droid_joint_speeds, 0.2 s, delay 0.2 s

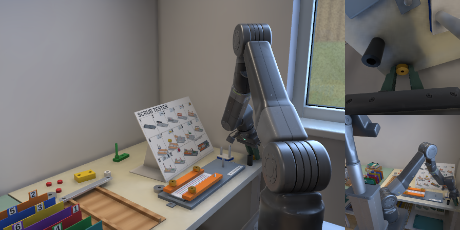R joints 47 55 86 -40 34 97, 362 -518 17, -15 -38 -91, 93 -36 0, 25. Torso joints 442. Base. Camera -115 690 508, 59 -77 -24, -80 -61 -1

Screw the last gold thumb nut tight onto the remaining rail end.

[0.00, -0.16, 0.00, 0.23, 0.07, -0.50, 1.00, 0.000, 0.000, 0.000, 0.00]
